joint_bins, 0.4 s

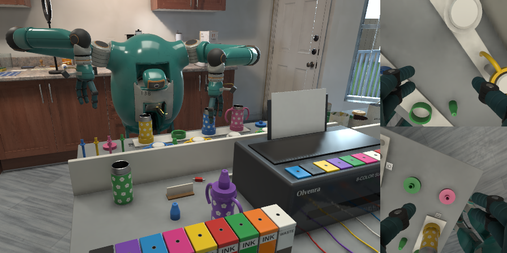R joints 82 95 -57 130 -74 89 30, 342 -302 221, 0 0 -100, -90 -43 0, 73, tips 0 -46 146, 12 45 147, -12 45 146. L joints 86 59 -64 103 -90 92 22, 471 176 153, 0 0 -100, 77 -64 0, 75, tips 0 47 146, 12 -46 147, -12 -46 147. Torso joints 469. Base. Camera 1417 -265 491, -88 31 -35, 33 94 0

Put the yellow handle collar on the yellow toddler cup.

128 128 128 128 128 128 128 149 128 128 128 128 128 128 128 128 128 146 70 119 53 119 128 112 155 128 128 128 128 128 128 128 128 128 128 128 128 128
